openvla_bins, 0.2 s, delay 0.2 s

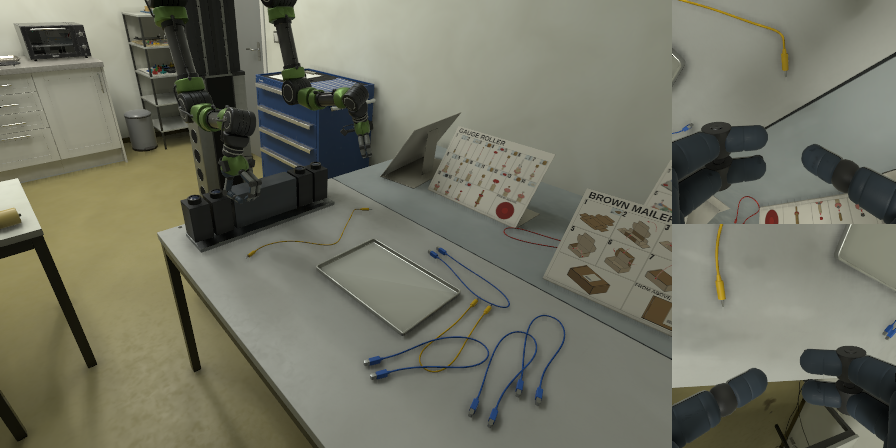R -270 -65 1178, 29 95 11, 84 -20 -50, 21, tips 0 -20 130, 12 19 131, -12 19 130. L 124 -259 1524, 20 96 21, 12 -24 96, 22, tips 0 20 130, 12 -19 130, -12 -19 130. Base. Camera 1479, 3 -86 -51

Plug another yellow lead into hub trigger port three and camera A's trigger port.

128 141 136 128 128 128 44 128 128 128 128 128 128 128 128 128 128 141 136 128 128 128 45 128 128 128 128 128 128 128 128 128 128 128 128
